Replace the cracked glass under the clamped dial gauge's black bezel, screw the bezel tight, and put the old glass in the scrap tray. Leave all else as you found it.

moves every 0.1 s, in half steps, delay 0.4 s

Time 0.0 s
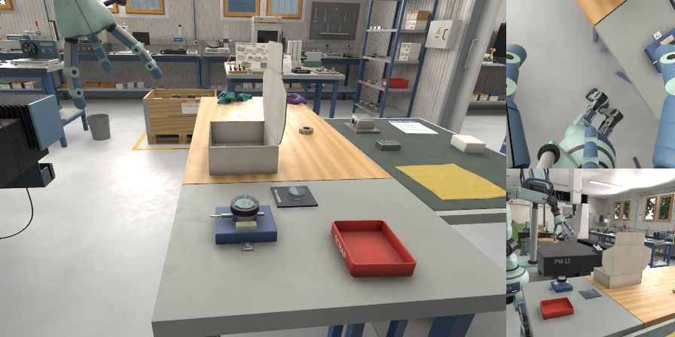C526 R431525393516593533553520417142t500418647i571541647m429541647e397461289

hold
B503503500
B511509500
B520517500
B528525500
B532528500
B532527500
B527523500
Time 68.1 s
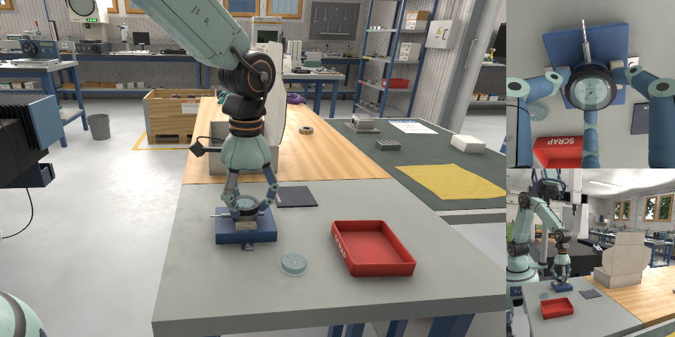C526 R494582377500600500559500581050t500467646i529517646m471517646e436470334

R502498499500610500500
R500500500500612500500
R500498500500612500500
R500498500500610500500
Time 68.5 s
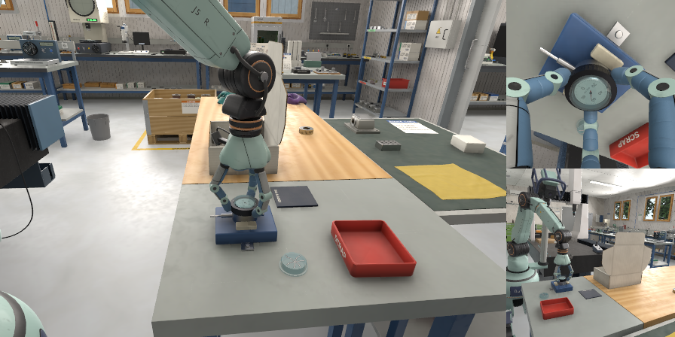C526 R494582377500600500599500512050t500467646i529517646m471517646e437470334

R499498498500610500500
R499498498500610500500
R499500498500610500500
R499498498500610500500
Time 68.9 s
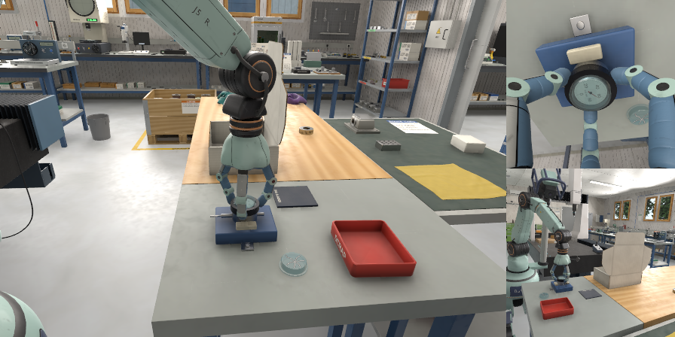C526 R494582377500600500576500435050t500467646i529517646m471517646e437471334

R499498498500610500500
R500498500500610500500i462480477m537480477
R500498500500586500500
R499498498500542500500
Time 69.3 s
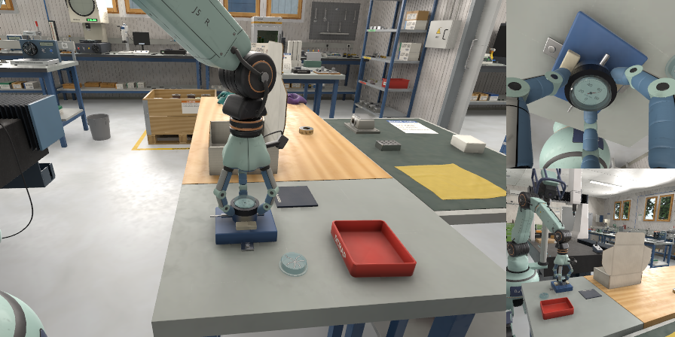C526 R494582377500600500503500400050t500467646i529516646m471517646e437471334

hold
hold
R499498498500500500500t500523491i469485485m529484485
Rt500508498i489494497m511494497
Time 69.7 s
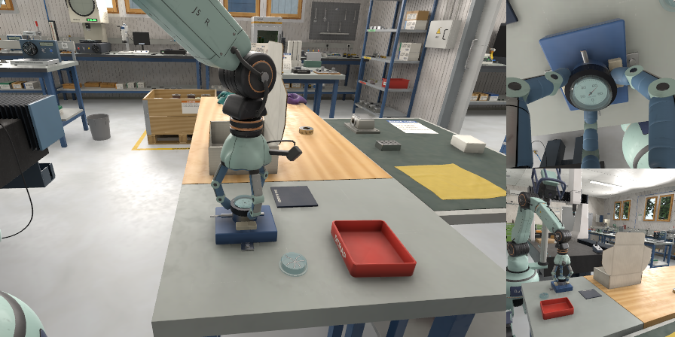C526 R494582377500600500439500421050t500467646i529517646m471517646e437471334

Rt500499500i501500500m499500500
Rt500497500i503501500m498502500
R500500500t500496500i504502500m496503500
Rt500493500i506504500m494504500
Rm495503500
Rt500497500i503502500
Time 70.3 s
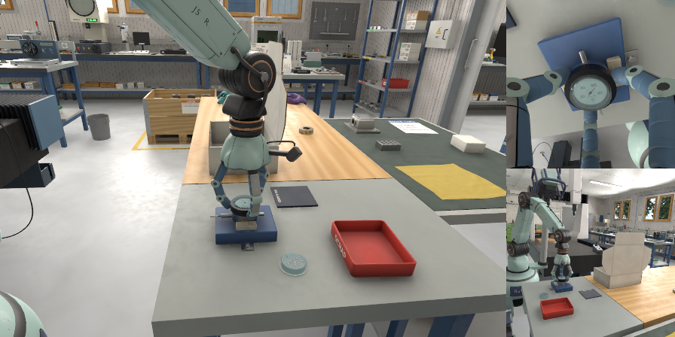C526 R494582377500600500438500422053t500466646i530517647m470517647e436470333

R500500500500492500500
R500500500500454500500
R500500500500412500500
R500500500500392500500
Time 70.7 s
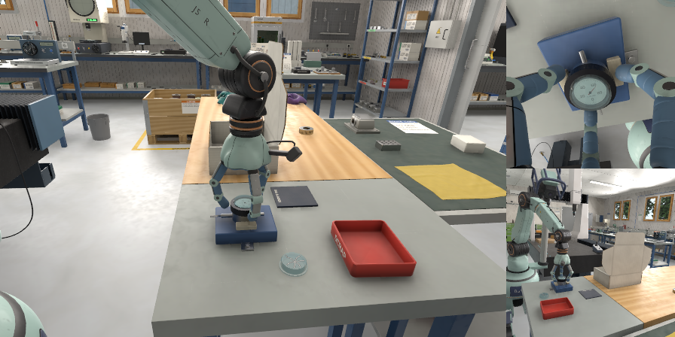C526 R494582377500600500438500422066t500459646i535520647m465521647e437470333

R500500500500392500500
R500500500500390500500
R500500500500390500500
R500500500500390500500
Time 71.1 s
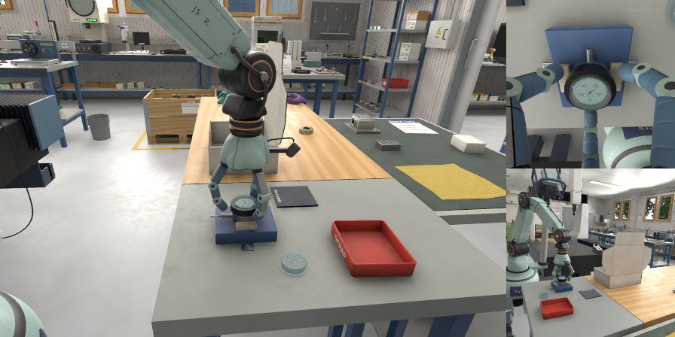C526 R494582377500600500468500405068t500458646i536521647m463521647e437470333

R500500500500390500500
R500500500500390500500
R500500500500390500500
R500500500500390500500
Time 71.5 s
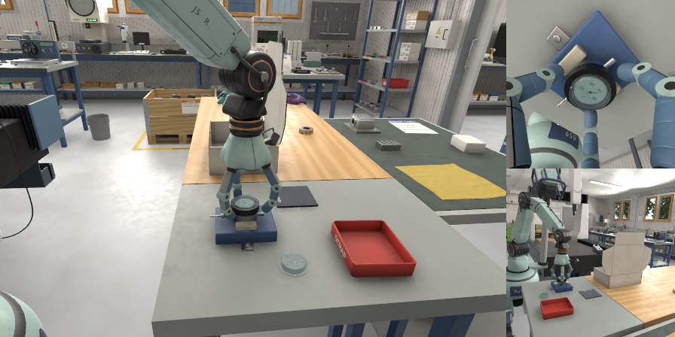C526 R494582377500600500547500412068t500458646i536521647m463521647e437470334

R500500500500390500500
R500500500500390500500
R500500500500388500500
R500500500500390500500
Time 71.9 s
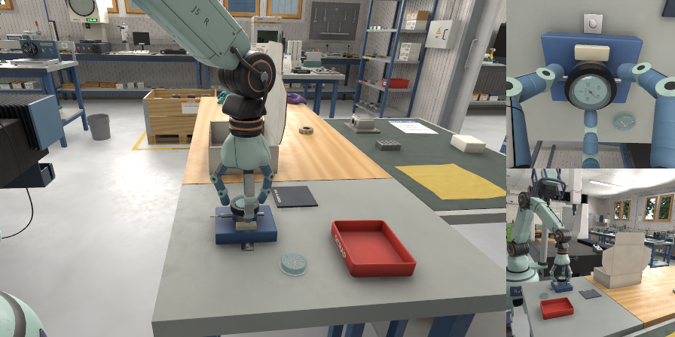C526 R494582377500600500597500475068t500458646i536521647m463521647e437470333

R500500500500392500500
R500500500500390500500
R500500500500390500500
R500500500500390500500
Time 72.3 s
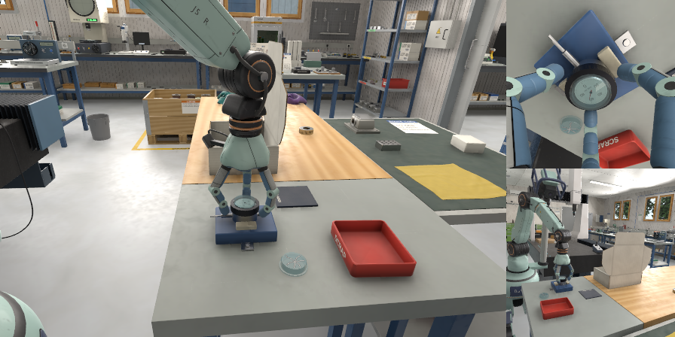C526 R494582377500600500584500555068t500458646i536521647m463521647e436470333

R500500500499390498500
R500500500499390498500
R500500500500390500500
R500500500500390500500
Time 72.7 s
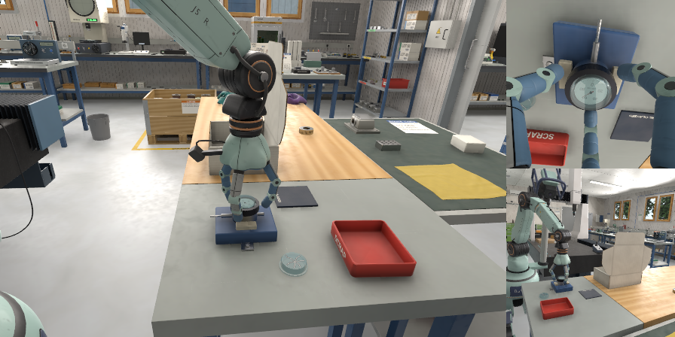C526 R494582377500600500516500599068t500458646i536521647m463521647e436470333

R500500500500390500500
R500500500500388500500
R500500500500388500500
R500500500500390500500
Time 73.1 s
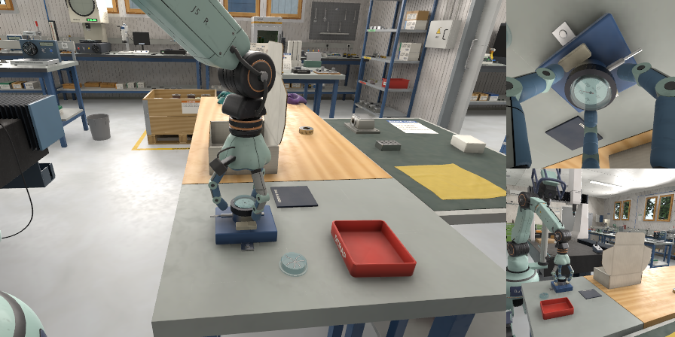C526 R494582377500600500439500579068t500458646i536521647m463521647e436470333

R500500500500398500500
R500500500500434500500
hold
hold
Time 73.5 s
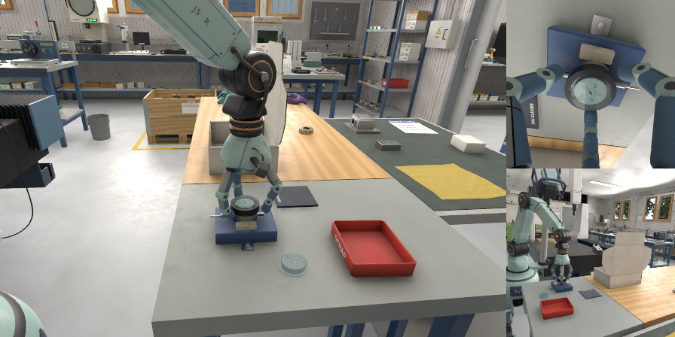C526 R494582377500600500400500498068t500458646i536521647m463521647e437470334

hold
Rt500505500i496498500m504497500
hold
Rt500505500i496498500m504498500
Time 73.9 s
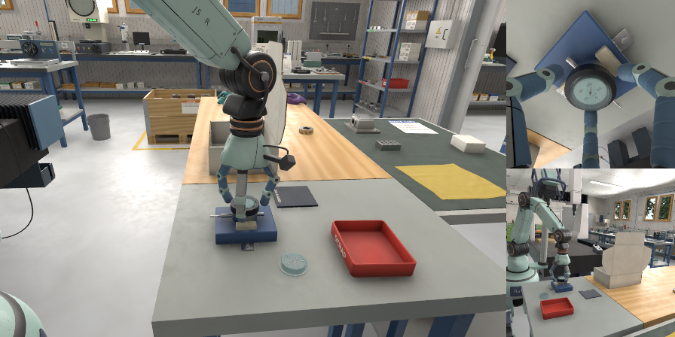C526 R494582377500600500408500460068t500458646i536521647m463521647e437471334

Rt500505500i496498500m505498500
Rt500505500i496497500m505498500
Rt500499500i496497500m504497500
Rt500501500i499499500m501499500
Rt500513496i485491495m515491495
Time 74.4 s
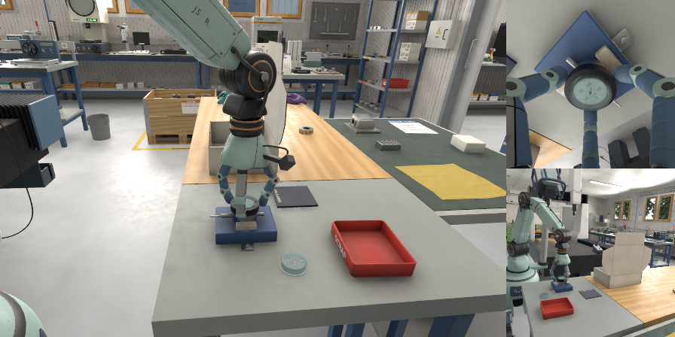C526 R494582377500600500408500460060t500463646i533519647m467519647e437470334

Rt500526491i471484486m529484486
Rt500533485i462479477m538478477
R500500500500524500500
R499500498500568500500t500531486i464478478m536479478
R499500498500598500500t500530486
R499498498500610500500
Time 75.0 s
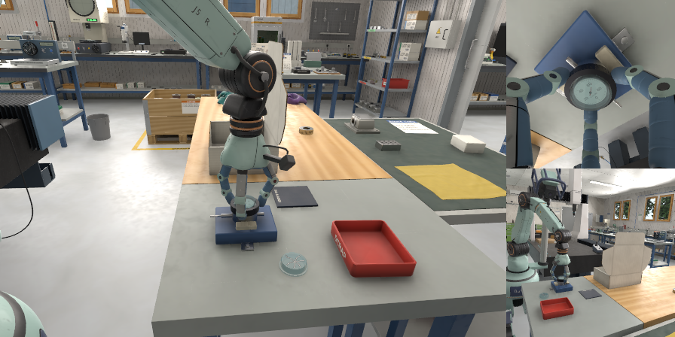C526 R494582377500600500408500460052t500466646i529517646m471517646e437471334

R500498500500610500500
R500500500500610500500
R500500500500610500500
R500498500500612500500
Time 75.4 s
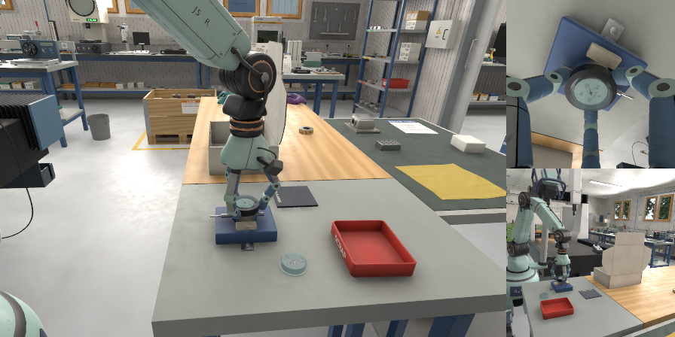C526 R494582377500600500400500502050t500467646i529517646m472517646e437470334

R500498500500610500500
R500500500500610500500
R500500500500610500500
R500498500500612500500
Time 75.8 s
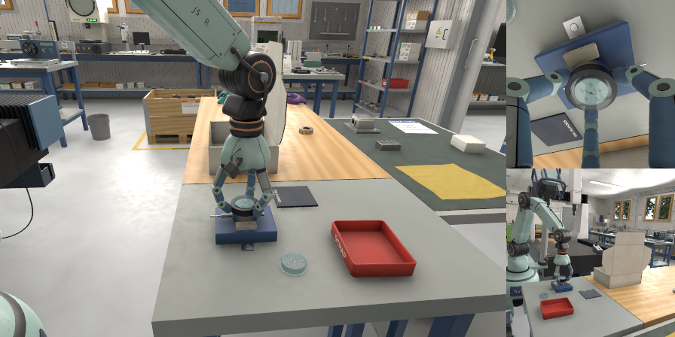C526 R494582377500600500434500575050t500467646i529517646m472517646e437470334

R500498500500612500500
R500500500500610500500
R500500500500610500500
R500498500500610500500
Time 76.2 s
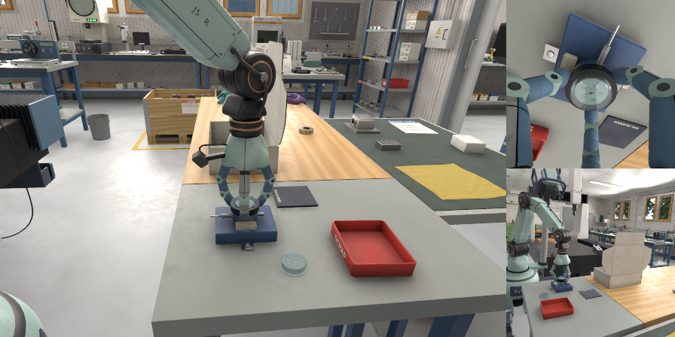C526 R494582377500600500510500599050t500467646i529517646m472517646e437470334

R500498500500612500500
R500500500500610500500
R500500500500610500500
R500498500500610500500
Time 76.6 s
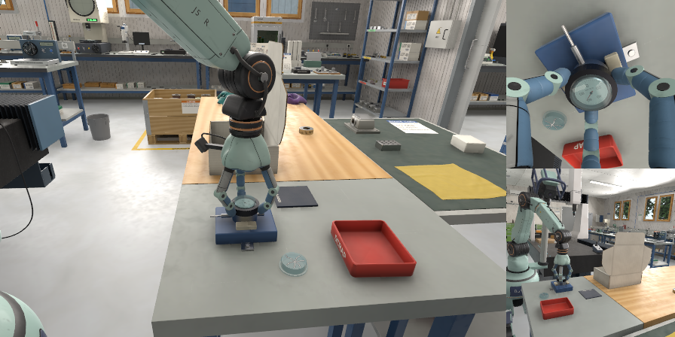C526 R494582377500600500580500559050t500467646i529517646m472517646e437471334

R500498500500612500500
R500500500500612500500m535477478
R500500500500610500500
R502498499500610500500
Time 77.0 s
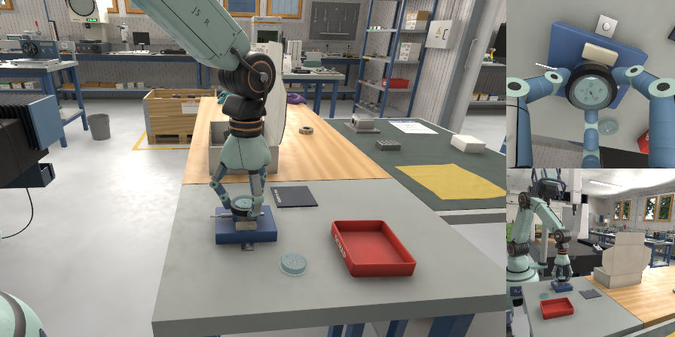C526 R494582377500600500598500481050t500467646i529517646m472517646e437471334

R500498500500610500500
R500500500500612500500
R500500500500610500500
R500498500500610500500
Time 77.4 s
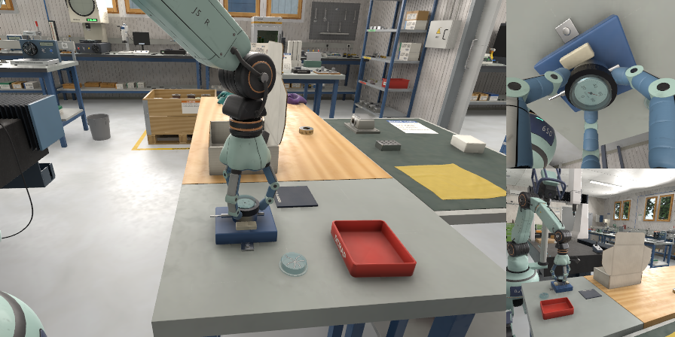C526 R494582377500600500552500415050t500467646i529517646m472517646e437471334

R500498500500586500500i464477477m535478478
R499498498500542500500
hold
hold
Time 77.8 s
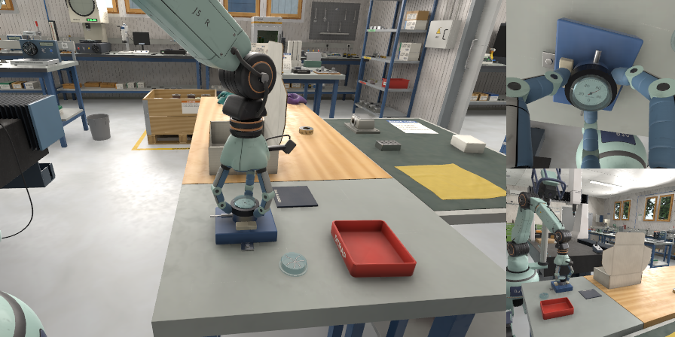C526 R494582377500600500472500404050t500467646i529517646m471517646e437471334

R500498500500500500500t500523491i472482486m528483486
Rt500508498i490493497m510494497
Rt500499500i501500500m499500500
Rt500497500i502502500m497501500
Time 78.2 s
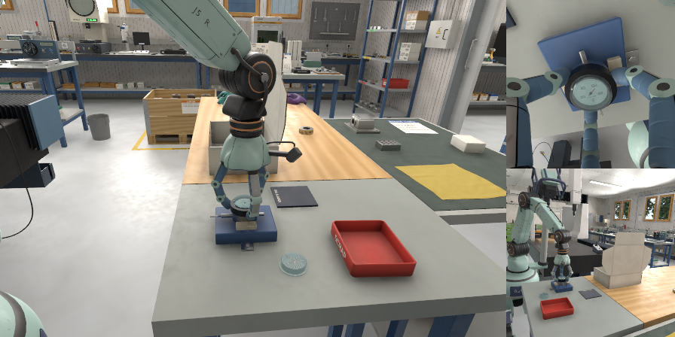C526 R494582377500600500438500422052t500466646i530517646m471517646e437471334

R500500500t500496500i504502500m496502500
Rt500493500i506503500m494504500
Rm495503500
Rt500497500i503502500
R500500500500492500500
R500500500500454500500
R500500500500414500500
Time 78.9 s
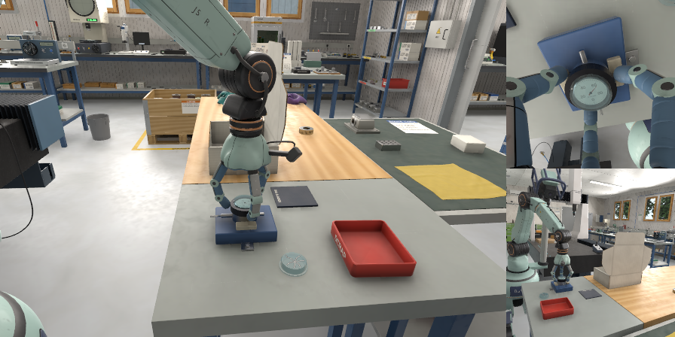C526 R494582377500600500438500422061t500461646i533519647m467519646e437471334

R500500500500396500500
R500500500500392500500
R500500500500392500500
R500500500500392500500
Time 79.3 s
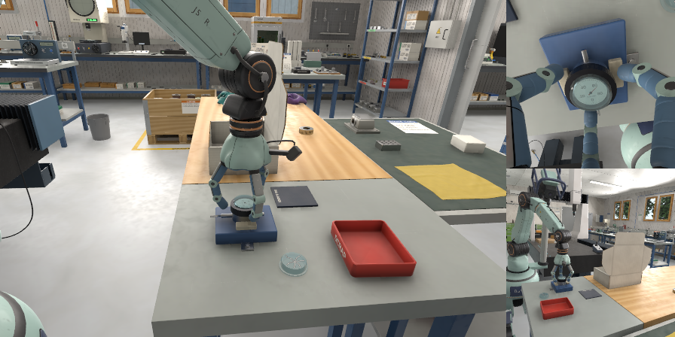C526 R494582377500600500450500414068t500458646i536521646m464521646e437471334

R500500500500390500500
R500500500500392500500
R500500500500390500500
R500500500500390500500
